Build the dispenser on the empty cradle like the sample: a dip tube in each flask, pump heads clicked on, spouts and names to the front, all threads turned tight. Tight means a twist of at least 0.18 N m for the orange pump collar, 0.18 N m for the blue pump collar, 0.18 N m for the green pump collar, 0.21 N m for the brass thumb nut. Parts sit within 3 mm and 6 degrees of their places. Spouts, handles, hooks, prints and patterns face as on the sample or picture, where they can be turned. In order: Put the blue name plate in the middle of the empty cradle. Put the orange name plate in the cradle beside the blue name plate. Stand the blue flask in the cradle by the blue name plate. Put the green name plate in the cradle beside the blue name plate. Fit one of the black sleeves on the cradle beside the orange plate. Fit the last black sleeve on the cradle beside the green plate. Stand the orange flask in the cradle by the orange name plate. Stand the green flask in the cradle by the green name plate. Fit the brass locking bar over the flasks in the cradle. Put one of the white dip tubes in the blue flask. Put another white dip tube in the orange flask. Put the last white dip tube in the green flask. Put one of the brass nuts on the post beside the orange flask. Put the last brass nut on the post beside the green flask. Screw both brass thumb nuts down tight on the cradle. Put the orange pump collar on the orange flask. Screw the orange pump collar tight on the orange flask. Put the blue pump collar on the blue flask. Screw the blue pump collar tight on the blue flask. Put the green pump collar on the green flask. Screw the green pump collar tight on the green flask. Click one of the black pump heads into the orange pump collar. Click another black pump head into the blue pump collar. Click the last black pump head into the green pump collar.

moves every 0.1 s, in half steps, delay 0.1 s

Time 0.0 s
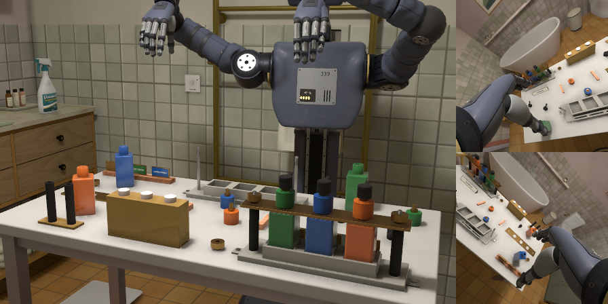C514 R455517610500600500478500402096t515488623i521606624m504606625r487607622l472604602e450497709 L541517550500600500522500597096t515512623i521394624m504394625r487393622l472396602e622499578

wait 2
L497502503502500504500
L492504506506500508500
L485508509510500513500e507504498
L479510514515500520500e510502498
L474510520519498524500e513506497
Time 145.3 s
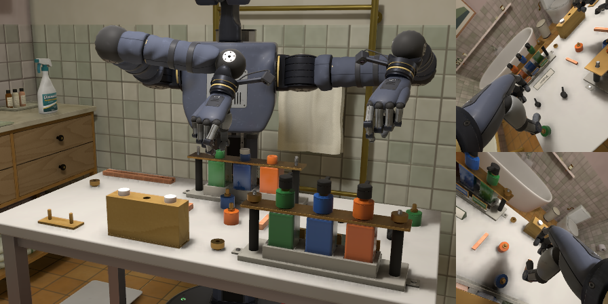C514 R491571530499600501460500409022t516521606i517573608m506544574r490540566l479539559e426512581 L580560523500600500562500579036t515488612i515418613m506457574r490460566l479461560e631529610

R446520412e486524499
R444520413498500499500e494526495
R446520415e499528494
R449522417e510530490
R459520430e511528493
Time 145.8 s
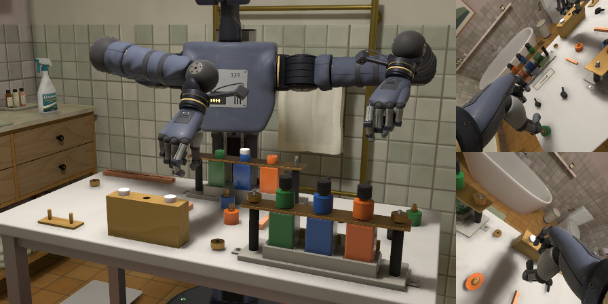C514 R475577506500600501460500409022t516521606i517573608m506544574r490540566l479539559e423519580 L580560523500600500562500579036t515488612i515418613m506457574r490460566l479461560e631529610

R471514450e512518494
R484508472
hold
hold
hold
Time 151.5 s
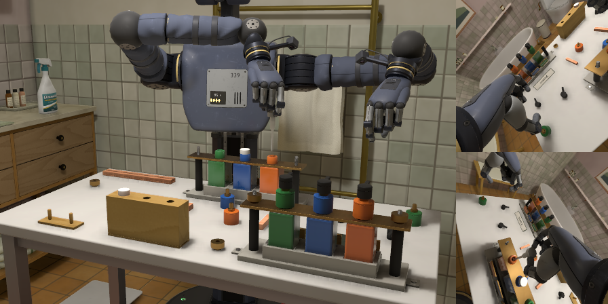C514 R524553551500600500528500404010t517529607i518563608m506545562r490543556l478542551e436503583 L580560523500600500562500579036t515488612i515418613m506457574r490460566l479461560e631529609

hold
R498506499
R498512496
R500514497
R500514497
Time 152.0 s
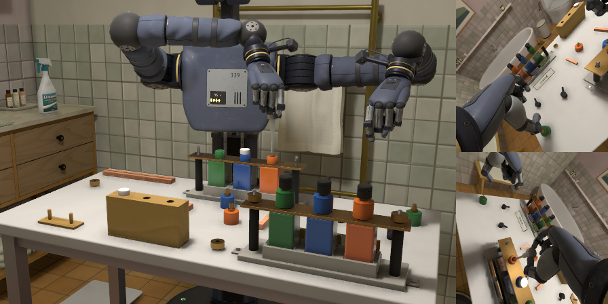C514 R524554551500600500528500404010t517529607i518563608m506545562r490543556l478542551e436504583 L580560523500600500562500579036t515488612i515418613m506457574r490460566l479461560e631529609

R501516498
R500514500
hold
hold
hold
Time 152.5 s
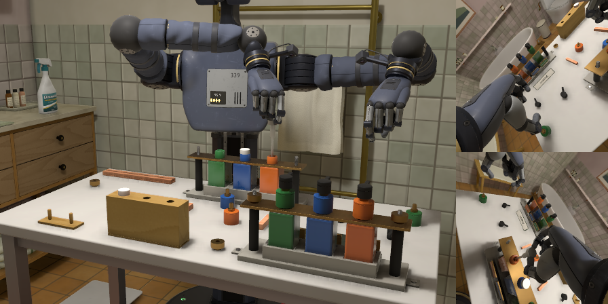C514 R524557551500600500528500404010t517529607i518563608m506545562r490543556l478542551e436505582 L580560523500600500562500579036t515488612i515418613m506457574r490460566l479461560e631529609

R500514500
R500532500
R502550501499500502500
R502560501
R499552502e505518494
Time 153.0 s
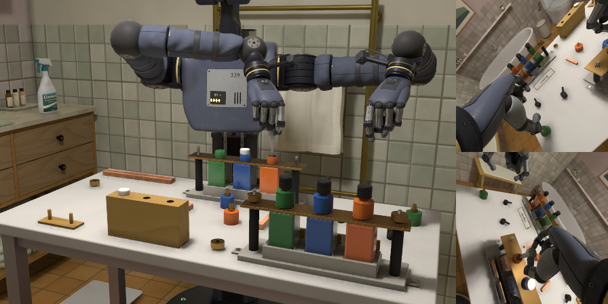C514 R525565551499600499528500404010t517529607i518563608m506545562r490543556l478542551e436509581 L580560523500600500562500579036t515488612i515418613m506457574r490460566l479461560e631529609

R499538502
R499530502
R500528500
R500524500
R500518500
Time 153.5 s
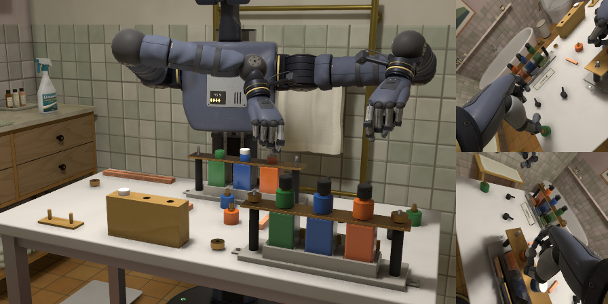C514 R525575551499600499528500404010t517529607i518563608m506545562r490543556l478542551e437513579 L580560523500600500562500579036t515488612i515418613m506457574r490460566l479461560e631529610

R500510500
hold
hold
Rt502506497i501492496
Rt500502499i500497499
Rt500499500i500501500
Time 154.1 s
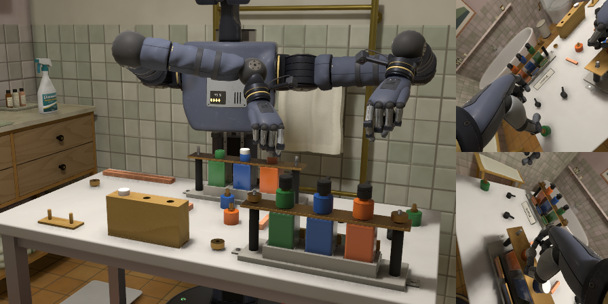C514 R525577551499600499528499404010t518529607i518563608m506545562r490543556l478542551e438515579 L580560523500600500562500579036t515488612i515418613m506457574r490460566l479461560e631529610

Rt499498500i500502500
Rt499496501i500503500
Rt499495501i500504500
Rt499492501i499508500m500499505r500498504l500498504
Rt499495499i499506499m500498507r500499503l500499503
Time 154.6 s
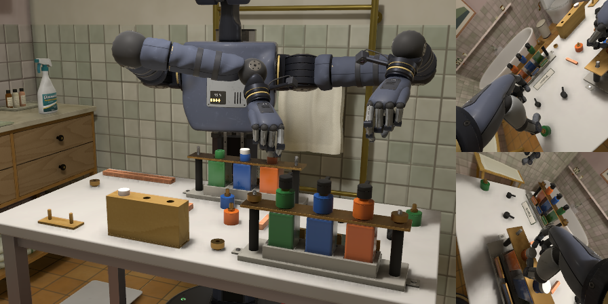C514 R525577551499600499528500404015t517525607i518567608m506545562r490543556l478542551e438515579 L580560523500600500562500579036t515488612i515418613m506457574r490460566l479461560e631529610

Rt500498499m500498508r500498507l501498506
Rm500500506r500500504l501499502
Rm500501505r500500504l501498503
Rr500500502l501499503
R499496502m500500502r500500502
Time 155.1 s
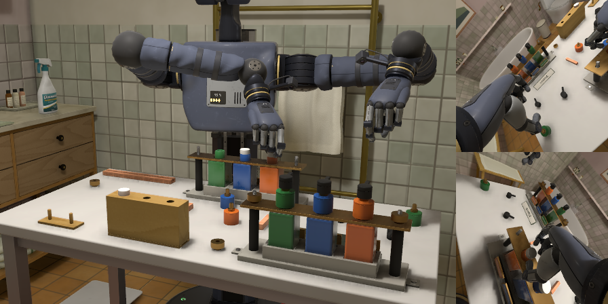C514 R525577551499600499528500404022t517521607i517573607m506543572r490541563l479539556e438515579 L580560523500600500562500579036t515488612i515418613m506457574r490460566l479461560e631529610

R499484502r500500502
R494472498500502500500r500500502l500500501
R477470487500506500500r500499501
R456474475500510500500r500499501
R432482463500516500500e453488511
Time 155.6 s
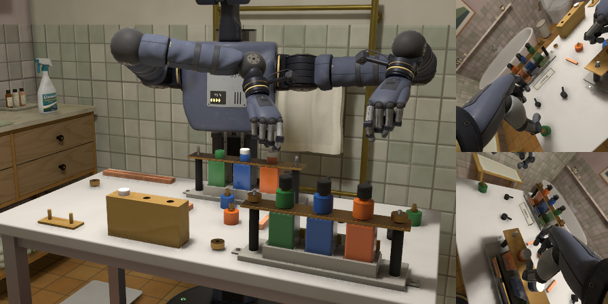C514 R523573550499600499526499404022t517521607i517573607m506544574r490541566l479539559e436513579 L580560523500600500562500579036t515488612i515418613m506457574r490460566l479461560e631529610

R413490452500522500500e440494513
R405500446500524500500e439498515
R405506446500524500500
R405508446500522500500
R405510446500522500500
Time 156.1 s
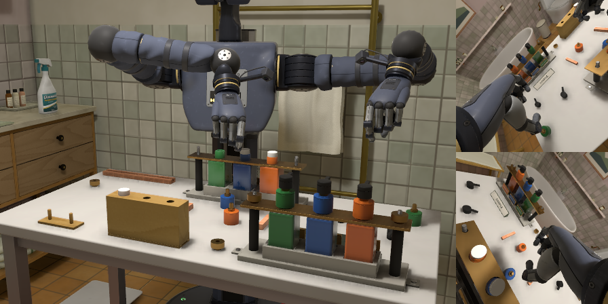C514 R500571537500600499507499400022t517521607i517573607m506544574r490540566l479539559e420512583 L580560523500600500562500579036t515488612i515418613m506457574r490460566l479461560e631529610

R405512446500524500500
R406514447500524500500e459510516
R406516447500524500500e465508515
R406514447500524500500
R406516447500522500500
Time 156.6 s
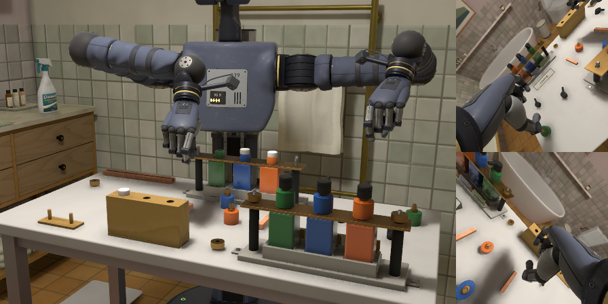C514 R474574522500600500485500401022t517521607i517573607m506544574r490540566l479539559e408515587 L580560523500600500562500579036t515488612i515418613m506457574r490460566l479461560e631529610

R406518447499522502500
R408518448499522502500
R414516453500522500500e489510504
R434512464500518500500
R459506477500510500500
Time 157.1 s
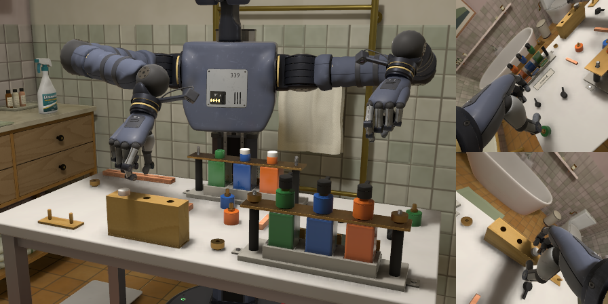C514 R449579508500600500465500406022t517521607i517573607m506544574r490540566l479539559e402520589 L580560523500600500562500579036t515488612i515418613m506457574r490460566l479461560e631529610

R480504489499504502500
hold
hold
hold
R499506502
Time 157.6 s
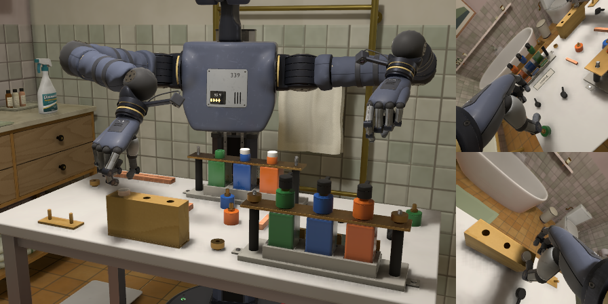C514 R443580505500600500460500408022t517521607i517573607m506544574r490540566l479539559e401521590 L580560523500600500562500579036t515488612i515418613m506457574r490460566l479461560e631529610

R497512503500502500500
R495518503
R496522502
R499522502
R499518502
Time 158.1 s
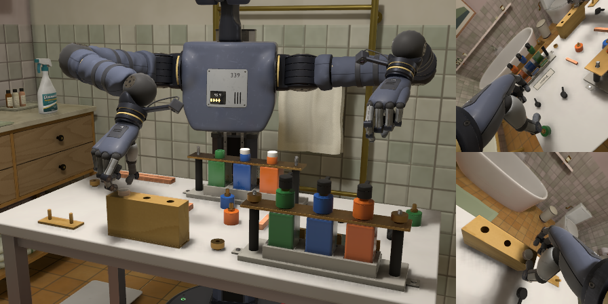C514 R443584505500600500459500409022t517521607i517573607m506544574r490540566l479539559e401523590 L580560523500600500562500579036t515488612i515418613m506457574r490460566l479461560e631529610

R499510502
R500504500
hold
hold
Rt500504500i500496501
Rt500505500
